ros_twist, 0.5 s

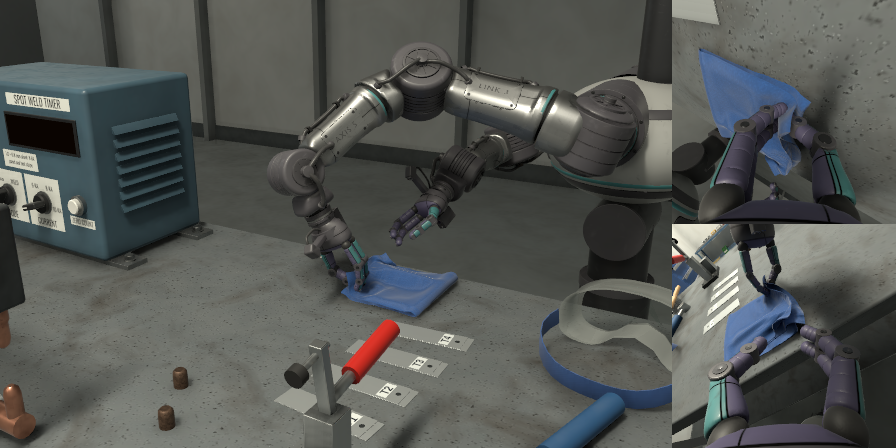R 264 237 903, 12 90 -41, 88 -29 -38, 27, tips 0 -20 96, 8 19 97, -8 19 97. L 268 376 879, -40 -21 -89, 90 8 -42, 0, tips 0 4 97, 8 -3 98, -8 -3 98. Camera -191 1132 1272, 51 -79 -33, -84 -54 -2

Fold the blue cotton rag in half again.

right_twist: {linear: {x: 0.000, y: 0.009, z: 0.000}, angular: {x: -0.22, y: -1.06, z: 0.54}}
right_gripper: {position: 0.028}
right_thumb: {thumb_x: 0.000, thumb_y: 0.000, thumb_z: 0.000}
right_index: {index_x: 0.000, index_y: 0.000, index_z: 0.000}
right_middle: {middle_x: 0.000, middle_y: 0.000, middle_z: 0.000}
left_twist: {linear: {x: 0.000, y: 0.000, z: 0.000}, angular: {x: 0.00, y: 0.00, z: 0.00}}
left_gripper: {position: 0.000}
left_thumb: {thumb_x: 0.000, thumb_y: 0.000, thumb_z: 0.000}
left_index: {index_x: 0.000, index_y: 0.000, index_z: 0.000}
left_middle: {middle_x: 0.000, middle_y: 0.000, middle_z: 0.000}
